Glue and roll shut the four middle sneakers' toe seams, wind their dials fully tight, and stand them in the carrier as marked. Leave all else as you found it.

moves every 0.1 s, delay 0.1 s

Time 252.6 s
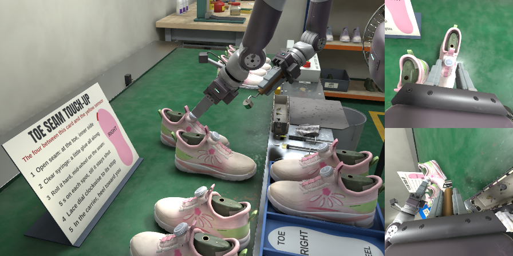C527 R556596508429560463553580527022e605493519 L506600473446580525542500591036e555490434

L497504498494501490540
L496506499493502486512
L496512501494502487500
L495517501496502490500
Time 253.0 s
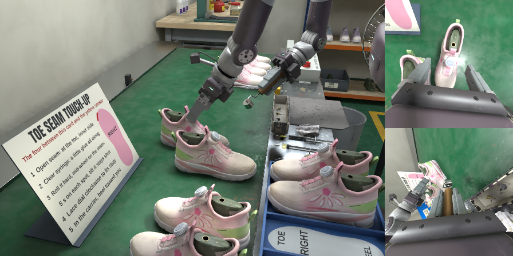C527 R556596508429560463553580527022e605493519 L505602473460590519543500590084e548490436

L493523503498501494500
L489527505499501498500
L489528505
L490524504
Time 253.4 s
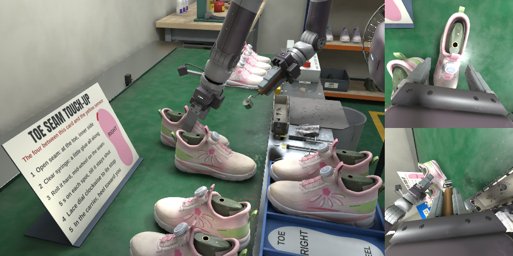C527 R556596509429560463553580527022e605493519 L501614475467593516544500590084e544502437

L493516504501500500500
L495508502501500500460
L497502501501500501460
L499500500501500501460
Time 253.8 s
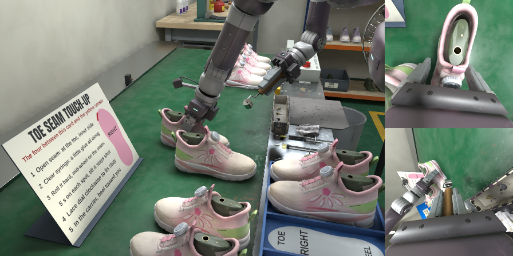C527 R556596509429560463553580527022e605493519 L498620476467593517545500590065e543508437

L500500499500500500490
L500499499500500500490
L500493499500500500490
L500485499
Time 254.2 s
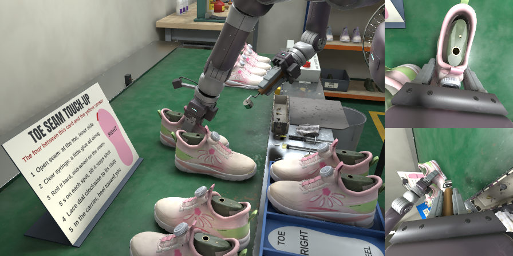C527 R556596508429560463553580527022e605493519 L498620476467593517545500590065e543508437

L500468499
L502453498
L503444496
L505444493
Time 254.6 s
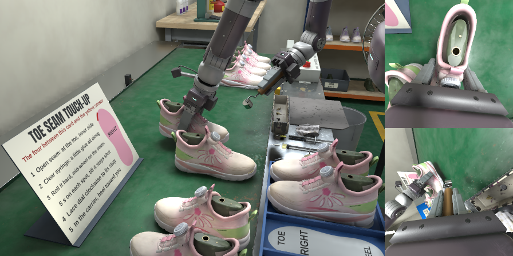C527 R556596509429560463553580527022e605493519 L498607476467593517545500589065e544492436

L506446488500499500500
L509448483500497500500
L512457474500490501500
L515467466501480501500
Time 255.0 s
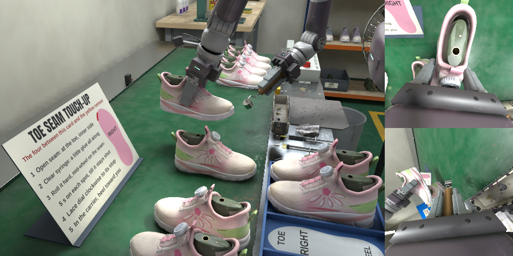C527 R556596509429560463553580527022e605493519 L501585471466593516542500591065e548472431

L519481457501469500500
L522491451500460500500
L523497448500455500500
L524499448500454500500
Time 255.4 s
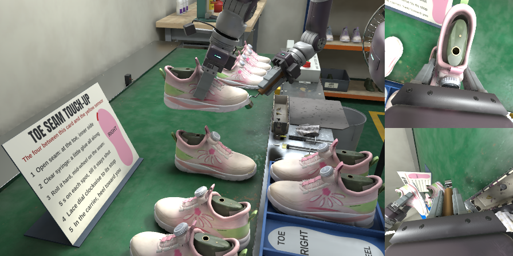C527 R556596508429560463553580527022e605493519 L509579454463593498494499600065e553463428

L525499447500454500500
L526499447500454500500
L527498447500453500500
L527498448500453499500
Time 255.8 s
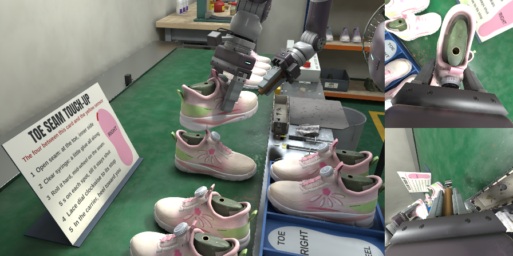C527 R556596508429560463553580527022e605493519 L519579432472593476433499574065e553461425

L527498449500453499500
L527499450500454500500
L528499450499454500500
L529498450499453499500
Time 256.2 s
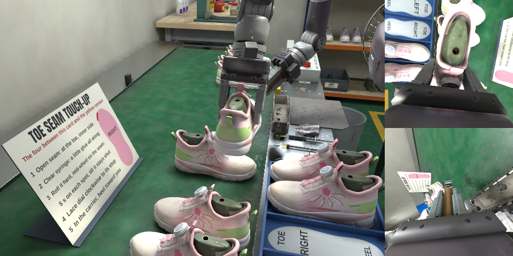C527 R556596508429560463553580527022e605493519 L529579412494593464401499515065e548459418

L528498452500453499500
L528498453500454500500
L528498453499454500500
L527498454499453499500
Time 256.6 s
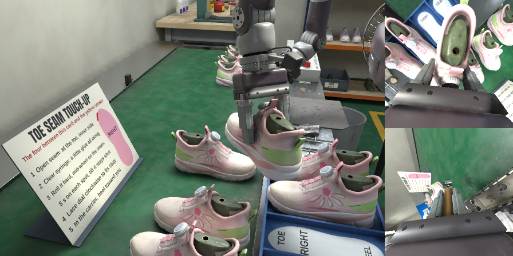C527 R556596508429560463553580527022e605493519 L541579393519593469414500449065e541457402

L525498457500455499500
L524498460500458500500
L520497468499467500500
L514497478499478499500
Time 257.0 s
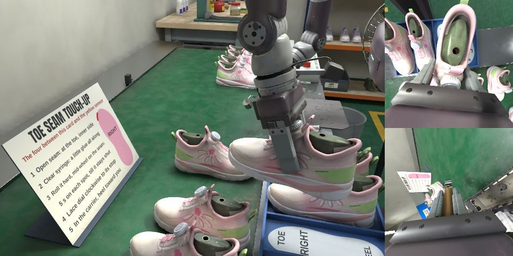C527 R556596508429560463553580527022e605493519 L550580375534593487462501408065e536456380

R501499500 L507498489499489499500
hold
hold
L501497500500500500500
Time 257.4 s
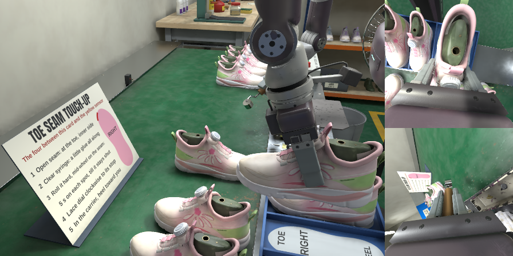C527 R556596508429560463553580527022e605493519 L553580371536593491475500403065e536456376

hold
hold
B495495500
B487486501
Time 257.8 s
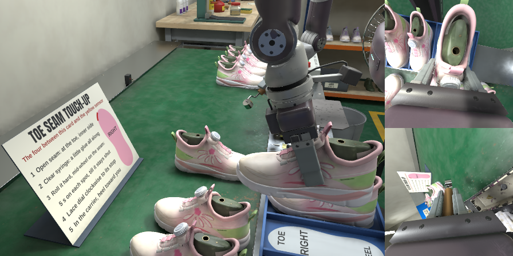C527 R556596508429560463553580528022e606493519 L553579371536593491475500403065e537456377

B482479501
B483481501
B490489500
hold
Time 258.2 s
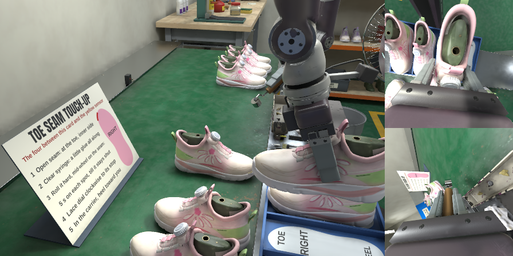C527 R566595512429560463553580527022e614493523 L563579376536593491476500403065e546456380

hold
hold
hold
hold
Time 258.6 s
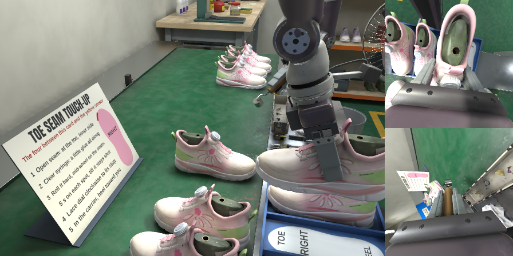C527 R564596512429560463554580528022e614493523 L561580375537593491476501403065e545456380

hold
hold
hold
L499499499
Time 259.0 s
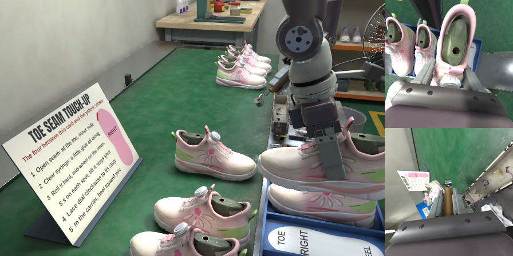C527 R565596512429560463553580527022e614493523 L563579375536593491476500403065e546456380

hold
L504500499
L508505498
L512515497
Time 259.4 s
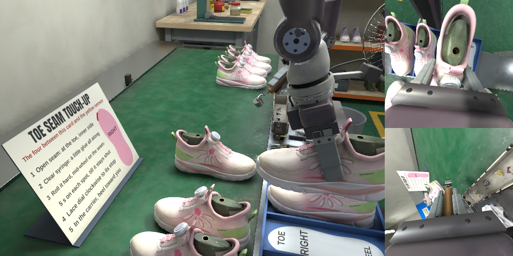C527 R565596512429560463553580528022e614493523 L563580375536593491476500403065e545457380

L514526496
L513534496499500500500
L509538497
L506533499
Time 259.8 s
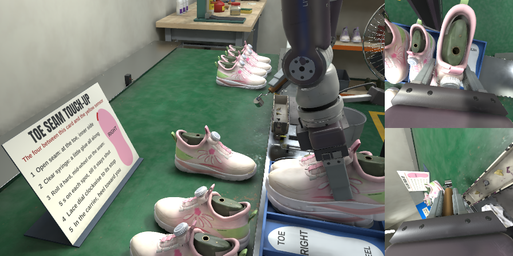C527 R565596512429560463553580528022e614493523 L568593374537593491476500403065e539472379

L504523500
L502512500
hold
L501499499
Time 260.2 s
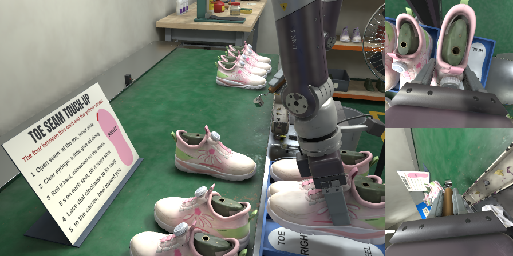C527 R565596512429560463553580528022e614493523 L569603374537593491476500403065e539480379

hold
hold
L500502499
L500507498
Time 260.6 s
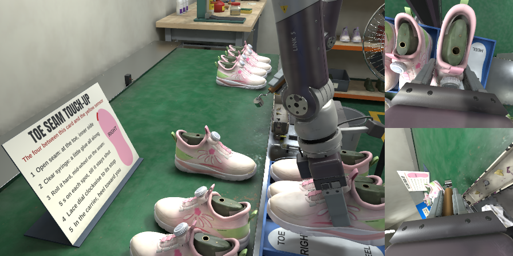C527 R565596512429560463553580528022e614493523 L569603374537593491476500403065e539480378

L501515496
L501520496
L501520497
L500517498
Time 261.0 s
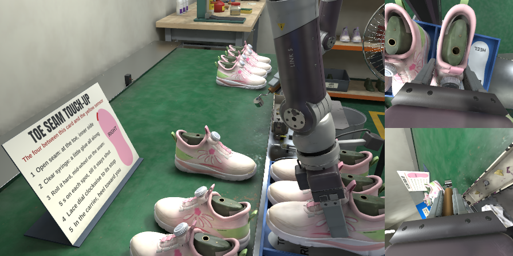C527 R565596512429560463553580528022e614493523 L569611372537592491476500403065e538489377

L500512499
L500506500
hold
hold
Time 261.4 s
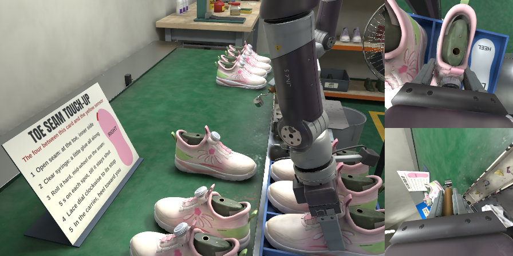C527 R565596512429560463553580528022e614493523 L569615372537592491476500403065e538493377

hold
L500498500500500500500
hold
hold
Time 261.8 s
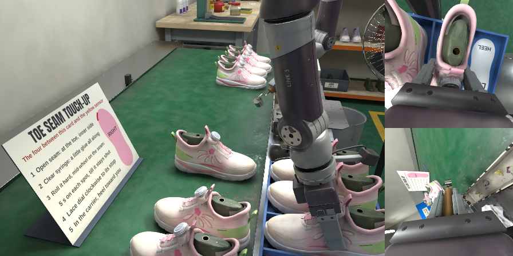C527 R565596512429560463553580528022e614493523 L569615372537592491476500403065e537493377

hold
hold
hold
hold
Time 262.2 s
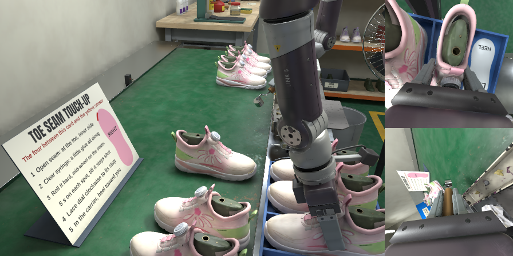C527 R565596512429560463553580528022e614493523 L569615372537592491476500403065e537493377

hold
hold
L501499500500500500517
hold
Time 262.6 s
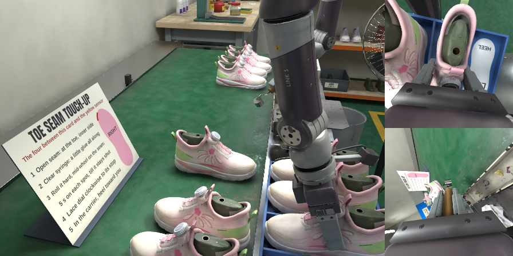C527 R565596512429560463553580528022e614493523 L569615372537592491476500403065e537493377

hold
L501500499
L500497499
L499491500500500501500
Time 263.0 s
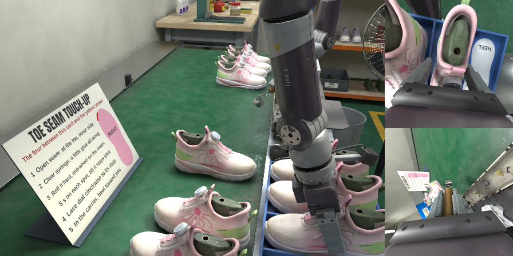C527 R565596512429560463553580528022e614493523 L569615372537592491476500403082e537492377

L497480501
L495468502
L493457502
L493450502
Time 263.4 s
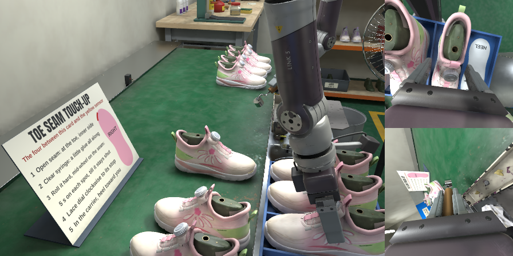C527 R565596512429560463553580528022e614493523 L567605373536593491476500403082e538479378

L493452505501505499500
L490460509501513500500
L485473517501523501500
L480487525501535501500
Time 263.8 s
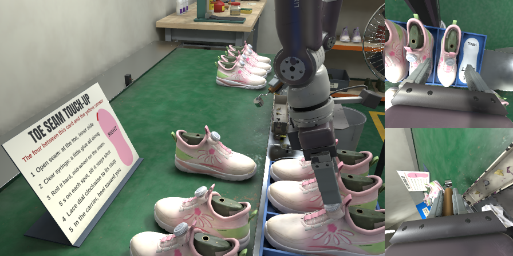C527 R565596512429560463553580528022e614493523 L562586376533593487463500407082e543462386

L477497531501543501500
L475501534502547502500
L473502535503548502500
L473502536503548501500
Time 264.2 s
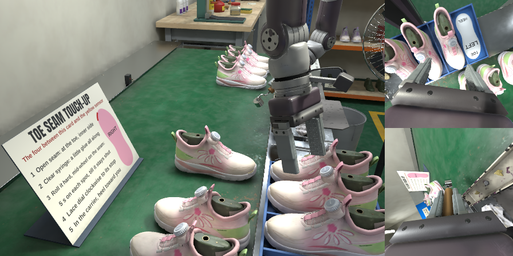C527 R565596512429560463553580528022e614493523 L552585389518594472416500447082e548461405

L474502536504547501500
L473502537504548501500
L473502538504548500500
L473502539503548499500
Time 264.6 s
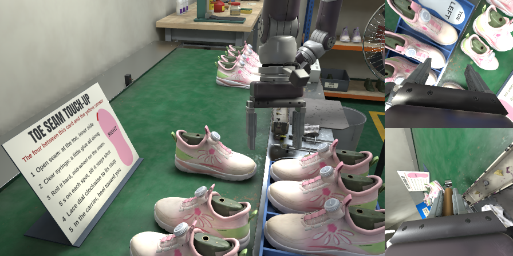C527 R565596512429560463553580528022e614493523 L541586405497596472401501514082e553462416

L474501539503547499500
L475501539503548499500
L475502539503548498500
L476502539502548497500
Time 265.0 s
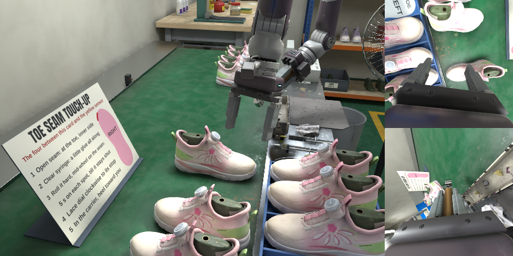C527 R565596512429560463553580528022e614493523 L530588422483597483434501575082e554464421

L478501536502545497500
L481501531502539498500
L483501527501534498500
L486503524501530498500
